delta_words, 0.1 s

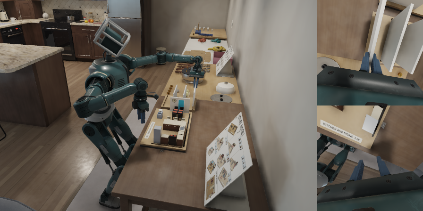R -87 667 1130, 0 100 1, 43 1 -90, 39. L 302 711 1725, -6 97 -24, -98 -1 21, 7. Base. Camera 855, 1 46 89, 100 -1 0

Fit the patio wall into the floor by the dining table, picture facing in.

R right 0 L up 55 tipaway 0 close 3
